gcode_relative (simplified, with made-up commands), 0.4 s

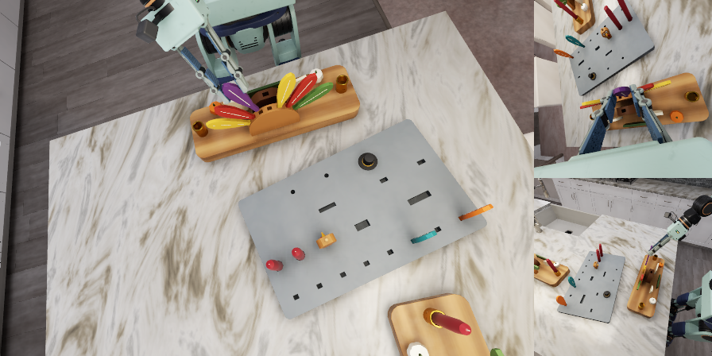R 433 -22 219, 47 34 -81, 8 -93 -35, 33. Camera 811 76 700, -33 -11 -94, 16 97 -17

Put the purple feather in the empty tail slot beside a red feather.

G91 G1 X-0.8 Y3.6 Z-8.5 A-0.4 B0.3 C0.0 S27.3
